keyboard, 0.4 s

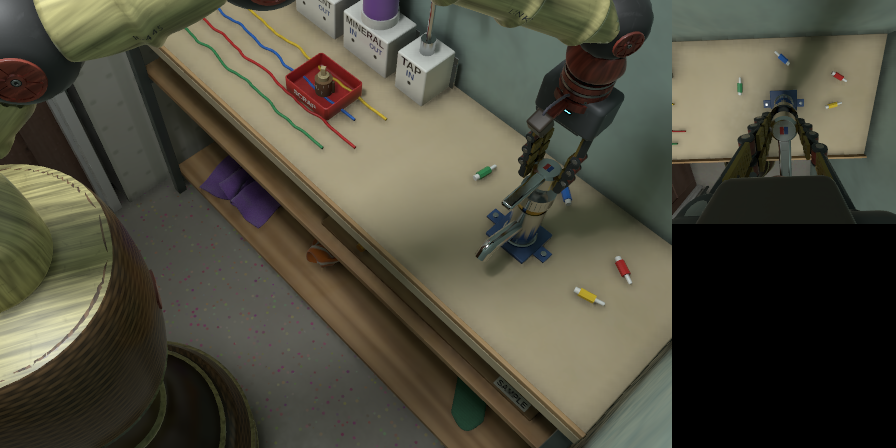R 307 787 586, 0 100 0, 68 0 -74, 40. Camera 973, 0 85 53, 100 0 0

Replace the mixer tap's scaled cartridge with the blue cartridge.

> f9 x9
